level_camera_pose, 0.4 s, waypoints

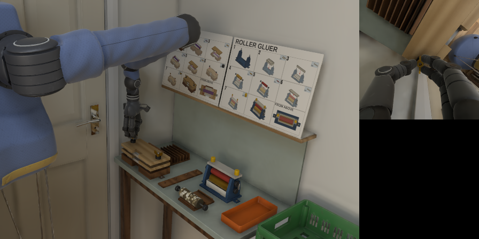R -187 708 1666, 3 100 4, -37 4 -93, 7, tips 0 -16 176, 15 13 178, -15 14 177. Base. Camera 837, 2 35 94, 100 -5 0
R453677667503600504463504407007t500500500i500500500m500500500 B500500500

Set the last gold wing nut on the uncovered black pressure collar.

R454678666504600503442505418000t500504499i500497499m500497499
